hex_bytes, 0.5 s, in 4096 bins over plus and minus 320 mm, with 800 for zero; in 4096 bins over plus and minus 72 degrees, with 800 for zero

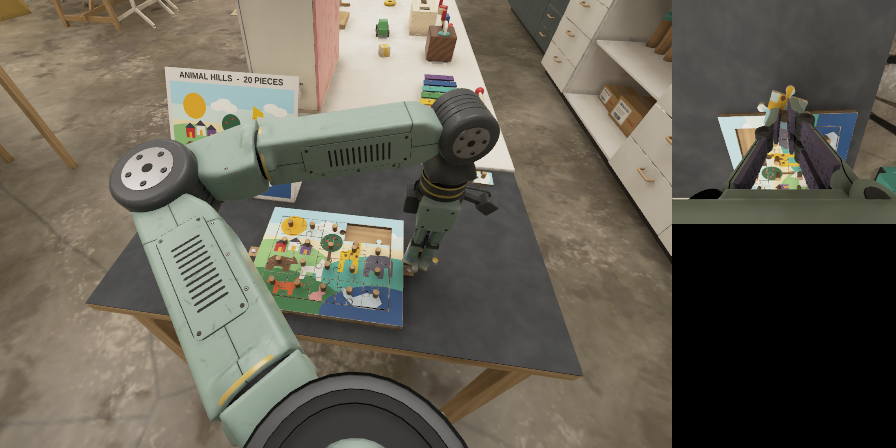R 153 456 339, 0 100 0, -18 0 -98, 8. Base. Camera 529, 0 75 66, 100 0 0

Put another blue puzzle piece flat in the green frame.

60C7177FF7F6803CFFFF9800800800
